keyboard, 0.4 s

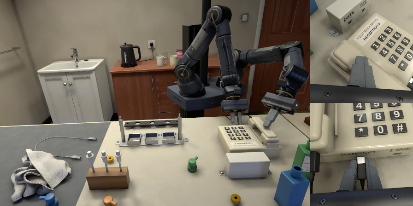R 345 504 790, -1 77 -64, -100 0 2, 14. L 409 428 673, -57 71 -41, -57 1 82, 0. Base. Camera 1333, -3 42 91, 100 6 0

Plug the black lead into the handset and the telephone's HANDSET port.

R> f12 w13 x13 B 1 0 0.0
